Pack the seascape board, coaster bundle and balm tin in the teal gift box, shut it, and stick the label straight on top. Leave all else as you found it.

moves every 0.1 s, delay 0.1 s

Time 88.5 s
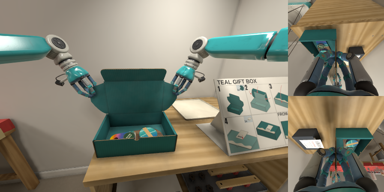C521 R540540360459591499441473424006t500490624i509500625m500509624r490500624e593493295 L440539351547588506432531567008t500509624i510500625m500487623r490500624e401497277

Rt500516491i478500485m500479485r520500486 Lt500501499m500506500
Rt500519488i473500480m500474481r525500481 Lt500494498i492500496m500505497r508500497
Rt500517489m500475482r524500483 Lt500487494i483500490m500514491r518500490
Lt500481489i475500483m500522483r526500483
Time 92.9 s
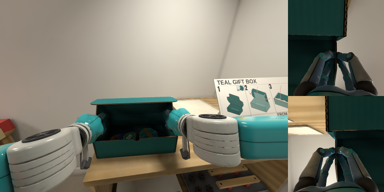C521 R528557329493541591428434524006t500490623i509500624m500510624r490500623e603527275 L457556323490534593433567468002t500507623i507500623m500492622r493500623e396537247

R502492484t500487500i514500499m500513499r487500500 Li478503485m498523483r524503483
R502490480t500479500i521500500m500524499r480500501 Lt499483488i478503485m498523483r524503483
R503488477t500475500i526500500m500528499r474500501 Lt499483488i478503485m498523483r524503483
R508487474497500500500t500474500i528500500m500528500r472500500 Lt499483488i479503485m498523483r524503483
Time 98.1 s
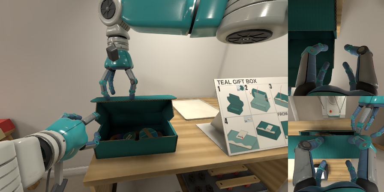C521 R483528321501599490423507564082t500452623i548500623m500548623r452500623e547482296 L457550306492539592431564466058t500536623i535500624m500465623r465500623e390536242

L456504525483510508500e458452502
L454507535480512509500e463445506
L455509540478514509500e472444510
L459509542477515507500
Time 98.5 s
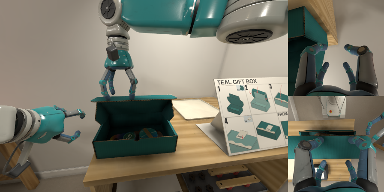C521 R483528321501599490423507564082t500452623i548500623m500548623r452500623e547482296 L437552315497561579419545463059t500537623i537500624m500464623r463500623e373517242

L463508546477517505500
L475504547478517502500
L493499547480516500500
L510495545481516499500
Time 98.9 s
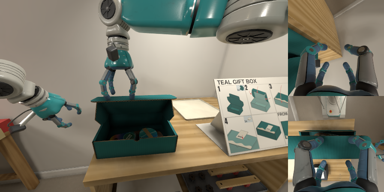C521 R483528321501599490423507564082t500452623i548500623m500548623r452500623e547482296 L421557334508584554408527472059t500537623i537500624m500464623r463500623e371498252

L525495538483515498500
L534495533485515498500
L537504525488513498500
L536516518490510499500
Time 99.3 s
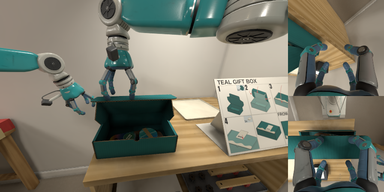C521 R483528321501599490423507564082t500452623i548500623m500548623r452500623e547482296 L430555351520594527404524487059t500537623i537500624m500464623r463500623e390495271

L529523510494506500500
L521524503
L514524499
L513524497
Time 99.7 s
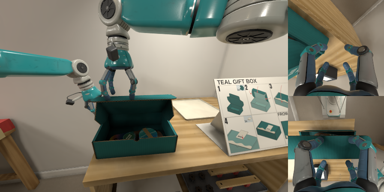C521 R483528321501599490423507564082t500452623i548500623m500548623r452500623e547482296 L444564356523596516403525494059t500537623i537500624m500464623r463500623e411499280

L511518494500500500500
L507510491
L503503492
L501500495
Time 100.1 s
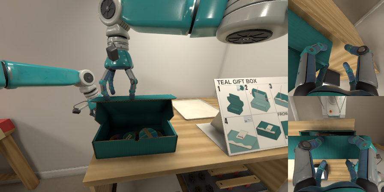C521 R483528321501599490423507564082t500452623i548500623m500548623r452500623e547482296 L448572354523596516403524495059t500537623i537500624m500464623r463500623e414504279

hold
Lm500499500
hold
R500503497501500500500
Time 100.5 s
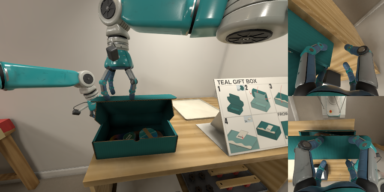C521 R483528321501599490423507564082t500452623i548500623m500548623r452500623e547482296 L449573354523596516403524494059t500537623i537500624m500464623r463500623e413504279

R501509495503500500500
R501513493505500500500
R501515492507500500500
R501515494512500501500
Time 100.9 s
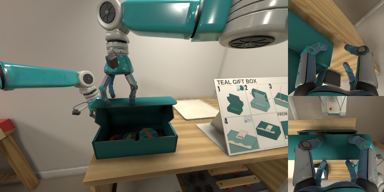C521 R483532320501600495423504564082t500452623i549500623m500548623r452500623e549484297 L448573354523596516403524494060t500537623i537500624m500463623r463500623e413504279

R501512494516500502500
R501511494519500502500 L500498499
R501512495519500502500
R501515498519501501500i498500500
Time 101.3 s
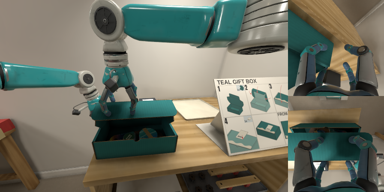C521 R483537318499599516423489563082t500452623i550500623m500548623r451500623e554487298 L448573354523596516403524494060t500537623i537500624m500463623r463500623e413504279

R500517500518501501500
R500517503513500501500i497500501
R500517506507500501500i496500501
R499516509502501500500m500500501
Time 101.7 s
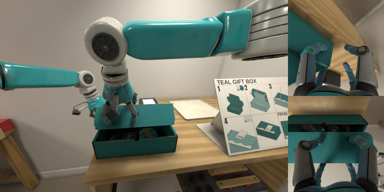C521 R483545319496591540424471558083t500452623i550500623m500549623r451500623e556490298 L448573354523596516403524494060t500537623i537500624m500463623r463500623e413504279

R499515509499501499500
R500510507i495500500
hold
Ri495500500m500498500r502500500
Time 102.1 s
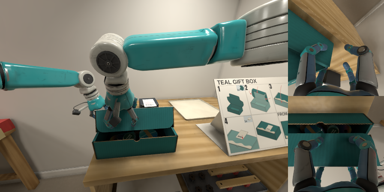C521 R483549322497592540424472558084t500452623i550500623m500550624r451500623e556493297 L448573354523596516403524494060t500537623i537500624m500463623r463500623e413504279

hold
R500501501i494500500
R501505500503501500500m500498500
R501510498507501501500
R501514497510501501500i494500500r502500500 Lm500499500
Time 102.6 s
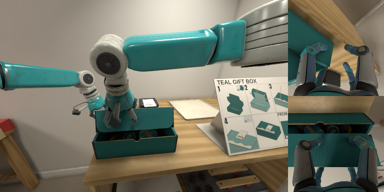C521 R483550322496591541424471558084t500452623i549500623m500549623r451500623e556494297 L448573354523596516403524494060t500537623i537500624m500463623r463500623e413504279

R501516496512501501500 Lm500499500
R501514496i493500500m500498499e498506498 Lm500499500
R502511495500501500500 Lm500499499
R501507496491501499500
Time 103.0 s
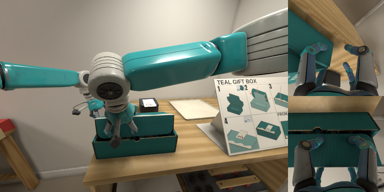C521 R483556320495585553424462553083t500452623i549500623m500549623r451500623e556497296 L448573354523596516403524494060t500537623i537500624m500463623r463500623e413504279

R501504496483501498500r503500500
R501501497480501498500m500497500r504500500
R501502497479500498500
R501503497479500498500i501500500m500498501r504500501
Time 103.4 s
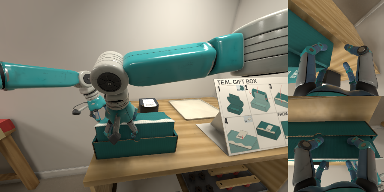C521 R483558318497592539424473559083t500452623i545500623m500549622r451500623e555498296 L449573354523596516403524494060t500537623i537500624m500463622r463500623e413504279

R501504497478500499500i504500500 Lm500499501
R500506497480500499500i505500500 Lm500500501
R500507497483500499500
R500509496488500499500m500501500
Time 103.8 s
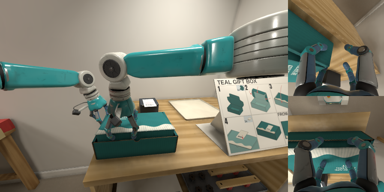C521 R483560317500600506424496564082t500452623i546500623m500547623r451500623e553499294 L448573354523596516403524494061t500537623i537500624m500462623r463500623e413504279

R500509497492500499500m500501500
R500507498
Rr503500500 Lm500501500
Rm500501500
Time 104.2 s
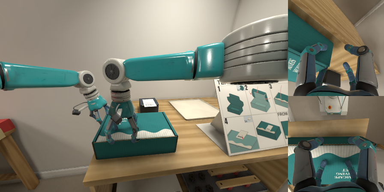C521 R483564316501600494424505564082t500452623i548500623m500547623r452500624e549501293 L448573354523596516403524494061t500537623i537500624m500462623r463500623e413504279

hold
Rt500502500i498500500m500499500r504500500 Lt500498500i498500500m500502500r501500501
R500493499t500510500i490500500m500490500r510500500 L498492501t500495500i494500500m500505500r504500501
R500483499499500500500t500512500i488500500m500488500r512500500 L495484503t500495500m500505500
R502473499501495501500t500512500i488500500m500488500r512500500 L493477505t500495500i494500500m500505500r505500500
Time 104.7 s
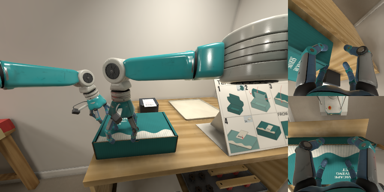C521 R483562316501600494424505564073t500457623i543500623m500543623r458500623e549501293 L448571354523596516403524494055t500534623i534500624m500465623r465500623e413504279

R505469500504488501500t500512500i488500500m500488500r512500500 L493475505t500496500i496500500m500505500r505500500
R510468501506479501500t500512500i488500500m500488500r512500500e517479509 L495472504501502501500t500495499i493500498m500507499r507500498
R516469503508472501500t500503499i496500499m500495499r505500499 L497469503503506503500t500499500i498500500m500501500r502500500
R520473505510469500500t500501500i499500500m500499500r502500500 L507467495506512507500m500501500r501500500e487479502
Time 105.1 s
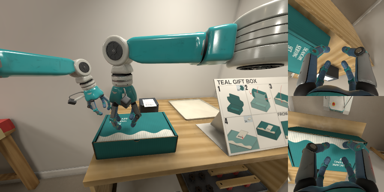C521 R485551316500600499414501550047t500470623i531500623m500531623r470500624e554494296 L445562356523596516403524495045t500529623i529500623m500470623r470500623e411499280

R521478506511468499500t500502500i497500499m500497499r504500499 L521468485509519512500t500501500e485478500
R521482507511468497500t500510497i486500496m500486496r514500495 L531473478510524515500i501500500
R522487509510468495500t500501500i500500501m500499500r501500500 L535482476510525516500
R522492510510469494500t500501500i499500500m500498500r502500500 L538494478509525516500
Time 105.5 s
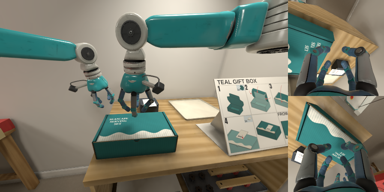C521 R495541320499599517400499498032t500477622i523500621m500522621r479500621e566487299 L455548350510597524404503528044t500529623i528500623m500471623r471500623e406490280

R522494510511469494500t500506498i492500497m500492497r509500497 L540504480507524516500
R521497511511469493500t500499501i500500501m500501501r499500501 L536510484505519514500
R521499512511470491500t500505499i491500498m500492498r507500498 L528512489503513510500
R518502514511470490500t500496502i505500503m500505503r492500503 L515509494501508505500
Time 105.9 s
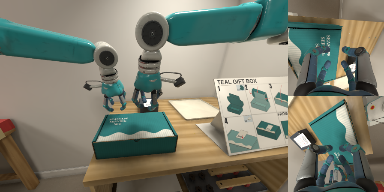C521 R505539326498595531412513454029t500478622i521500622m500520621r482500621e576482300 L470551343498595532420480556044t500529623i529500623m500471623r471500623e413487283

R514505516511470489500i504500501r494500502 L505503498
R512508517511471488500m500506502
R509509517512472488500e507495499
R507510519512472487500e502494500 L500498499
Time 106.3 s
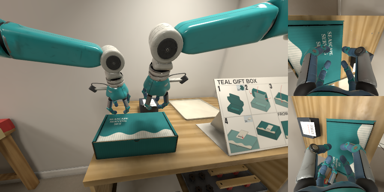C521 R511542333496589545444536425035t500476623i524500623m500524623r476500623e582480299 L473553343497595532423477560044t500529623i529500623m500471623r471500623e418489284

R505511520512472486500
R504512520512473485500
R503512521513473484500
R501514521513474483500
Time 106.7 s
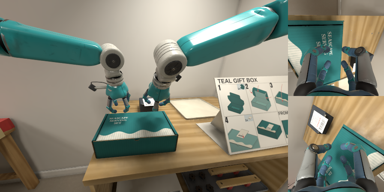C521 R513547343493581559489558419036t500475623i525500623m500525623r476500623e583477299 L473551343497595532423477559044t500529623i529500623m500471623r471500623e417488284

R500515521513474482500
R499516522513475481500
R499517524514477481500
R498518526514478481500
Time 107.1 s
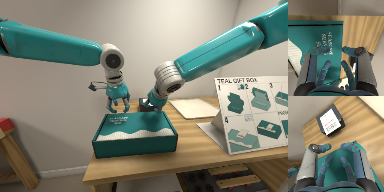C521 R513553352490572569530568433036t500475623i525500623m500525623r476500623e579479299 L473552343497595532423477559044t500529623i529500623m500471623r471500623e417488284

R497520527514479480500
R496519527512482481500
R496519524510486484500
R498517516506492491500m500507502
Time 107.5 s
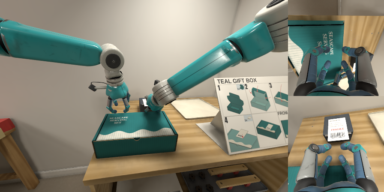C521 R511561366486559579570562465029t500475623i525500623m500518621r476500623e571484300 L473551343497595532423477559044t500529623i529500623m500471623r471500623e417488284

R500512504502497497500m500509502
R502510499m500508502r497500500
R503510499m500508501
Rm500508501r495500501
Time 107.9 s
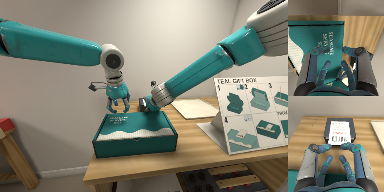C521 R510562369486558580576559471033t500475623i525500623m500522623r479500622e567486300 L473551343497595532423477559044t500529623i529500623m500471623r471500623e417488284

Rm500508501r494500501
Rr494500501
Rm500509501r494500501 L501500502
Rr493500501
Rm500509501
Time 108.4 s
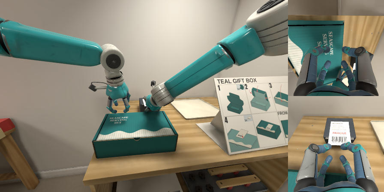C521 R510562370486558580576559471035t500475623i525500623m500523623r477500623e567485300 L473552343497595532423477559044t500529623i529500623m500471623r471500623e418488284

hold
Rr493500501
R503510498501501501500
R502508499501502502500
R503507501501503502500m500507500
R506507505
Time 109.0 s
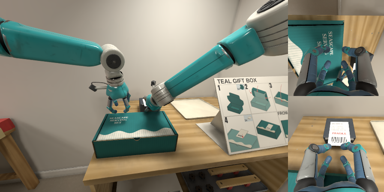C521 R511562370486558580575559471037t500475623i525500623m500526624r474500623e567485300 L473552343497595532423477559044t500529623i529500623m500471623r471500623e418488284

R508507507r498500501
R507506504m500504500
Rm500499500r501500500
Rm500497500
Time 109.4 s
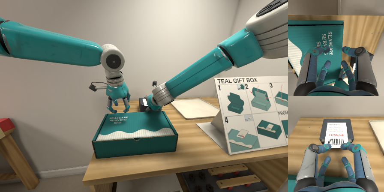C521 R513563372487558581574560469042t500475623i525500623m500531624r471500624e567487299 L473552343497595532423477559044t500529623i529500623m500471623r471500623e418488284

Rm500496500r502500500
R501500499m500496500r502500500
R500501504499500500500m500496500
R499502509r502500499
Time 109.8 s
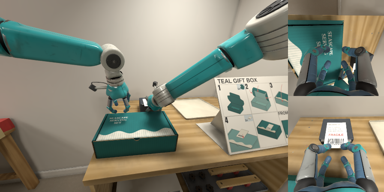C521 R513564373487557581574560470039t500475623i525500623m500527624r473500624e567487299 L473552343497595532423477559044t500529623i529500623m500471623r471500623e418488284

R498503511 L500499499
R498504511
R498503512
R498501510
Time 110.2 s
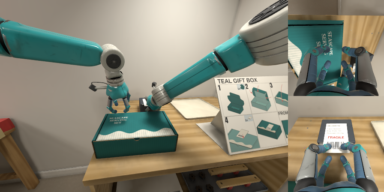C521 R512566377487558580575559469036t500475623i525500623m500525623r475500623e563490298 L473552343497595532423477559044t500529623i529500623m500471623r471500623e418488284

hold
hold
R500498499
hold
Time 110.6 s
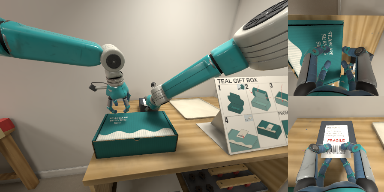C521 R511566380487558580574559469036t500475623i525500623m500525623r475500623e561492298 L473552343497595532423477559044t500529623i529500623m500471623r471500623e418488284

R499497499t500505500i496500500m500494500r505500500
R498496500500499500500
R498494500t500505500i496500500m500494499r505500500
R498496500t500505500i496500500m500494499r505500500
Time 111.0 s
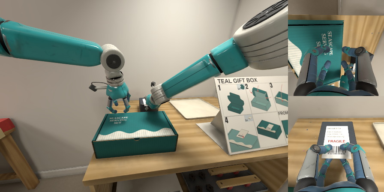C521 R511566381486558580575559470027t500479623i522500623m500520624r479500623e561492298 L473552343497595532423477559044t500529623i529500623m500471623r471500623e418488284

Rt500505500i496500500m500494500r505500500
R500499499t500505500i496500500r505500500
Rt500505500i496500500m500495500r505500500
Rt500505500i496500500m500494500r505500500
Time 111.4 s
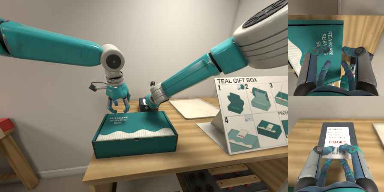C521 R511565381486558580575559470016t500485623i518500623m500515623r484500623e561491298 L473552343497595532423477559044t500529623i529500623m500471623r471500623e418488284

Rt500505500i495500500m500494500r505500500
Rt500504500i495500500r505500500
Ri495500500r504500500
Ri495500500
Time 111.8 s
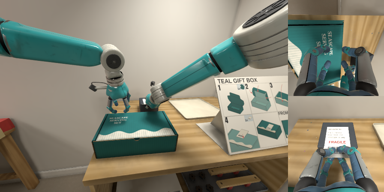C521 R511565381486558580575559470005t500491623i513500623m500509624r489500624e561491298 L473552343497595532423477559044t500529623i529500623m500471623r471500623e418488284

Rt500503498i496500498m500494497r505500497
Rt500507496i493500495m500489494r509500494
hold
Ri493500495m500489494r508500495
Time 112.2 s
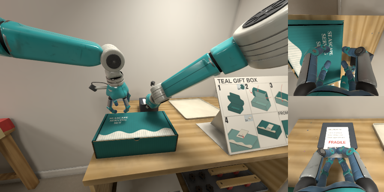C521 R511565381486558580575559470002t500492623i509500622m500507623r492500622e561491298 L473552343497595532423477559044t500529623i529500623m500471623r471500623e418488284

Rt500506497i492500496r509500495
Ri494500497m500491495r508500496
Ri493500496m500490494r509500495
R500496497
R501487494
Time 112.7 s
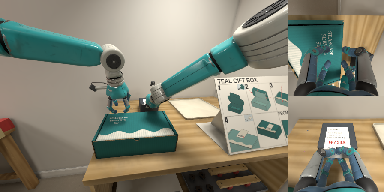C521 R511565381486558580575559470001t500493622i509500621m500507623r492500622e561491298 L473552343497595532423477559044t500529623i529500623m500471623r471500623e418488284

R501478491
R502473491t500504498i497500499m500492496r507500497
R502471491500500499500t500503498i498500499m500493496r506500497
R502466488501500499500
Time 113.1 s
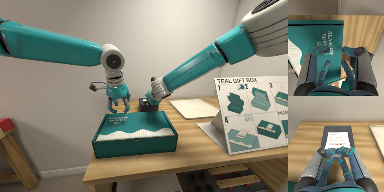C521 R511559379486558580575560470000t500493622i508500621m500507622r493500622e564484299 L473552343497595532423477559044t500529623i529500623m500471623r471500623e418488284

R501460482502500500500
R498456470504500500500t500504498m500492496r507500496
R495460458505501500500i496500498m500491495r508500495
R491474446506501501500t500505497i495500498m500490494r509500494
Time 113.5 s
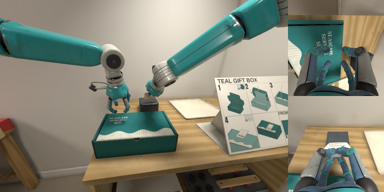C521 R511542370486555582575560472001t500493622i509500621m500507623r493500622e571470300 L473552343497595532423477559044t500529623i529500623m500471623r471500623e418488284

R488491440506501501500t500506497m500489494r510500494
R487502438506501501500r509500495
R485509438507501500500
R480515442506500500500
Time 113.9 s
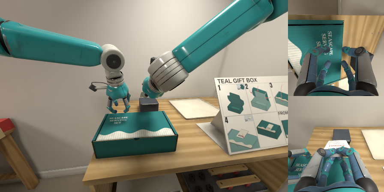C521 R506536345487548587574563476000t500493622i508500621m500506622r493500622e570466299 L473552343497595532423477559044t500529623i529500623m500471623r471500623e418488284

R477518452505500500500
R483520468503501500500t500504498i498500499m500492495r506500497
R491519483502501500500
R497511493
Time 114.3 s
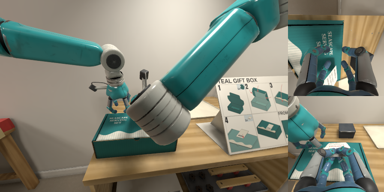C521 R498544325487541590574565481000t500493622i508500621m500506623r493500622e557477299 L473552343497595532423477559044t500529623i529500623m500471623r471500623e418488284

Ri498500499
Rt500503498
hold
R500501500
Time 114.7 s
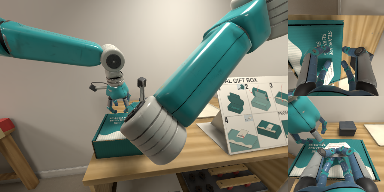C521 R497547324487540591573565481000t500493622i509500621m500507622r493500622e555480298 L473552343497595532423477559044t500529623i529500623m500471623r471500623e418488284

R501507504500501501500t500504498m500493496
R501513506499501501500 L504498500
R501513503497501500500 L514494501
R501512497496500500500 L528492503
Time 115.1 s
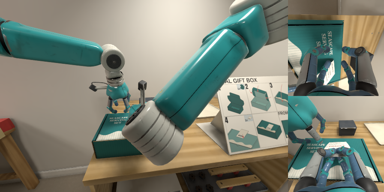C521 R498550326488541590573566480001t500493622i509500621m500507622r493500622e555482298 L473552343497595532423477559044t500529623i529500623m500471623r471500623e418488284

R501511494496500500500 L543493505
R502511494495500500500 L548499505
R501511495495500500500 L537511503
R501510496496500500500 L520521501501499500500
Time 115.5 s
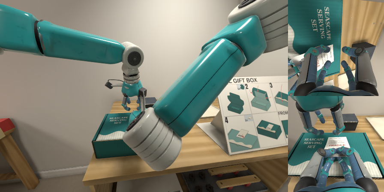C521 R498556324488547588573564476000t500493622i509500621m500507622r493500622e556485298 L489550346497595532423477559044t500529623i529500623m500471623r471500623e435488285

L507521500
L502515500
Rr507500496 L501507499
R500499499
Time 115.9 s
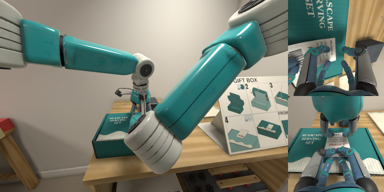C521 R498559323488550586573563473000t500493622i509500621m500507622r493500622e556487298 L495559346496595532422477559044t500529623i529500623m500471623r471500623e443493283

hold
L499498499
hold
hold
